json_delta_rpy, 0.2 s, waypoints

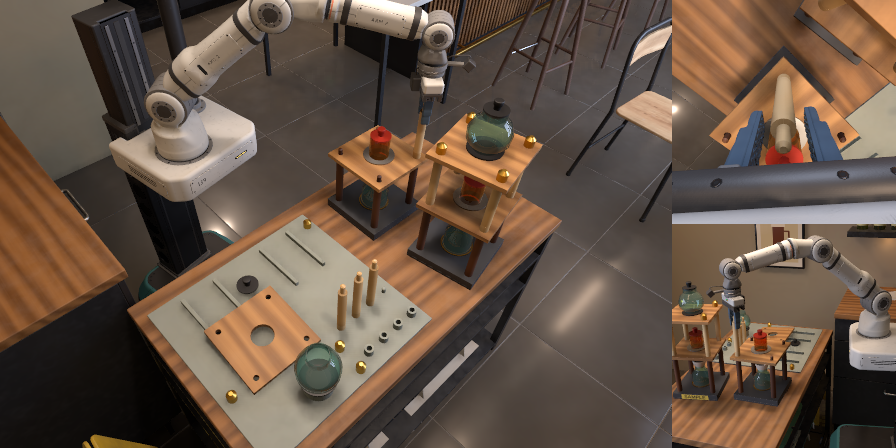R 633 350 345, 0 0 -100, 64 -77 0, 37. Camera 1094 -644 1082, -40 55 -73, 79 61 2

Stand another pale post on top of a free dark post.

{"arm": {"position": {"x": 2.9, "y": -10.0, "z": 83.3}, "rotation": {"roll": -0.4, "pitch": 0.4, "yaw": 0.5}}}
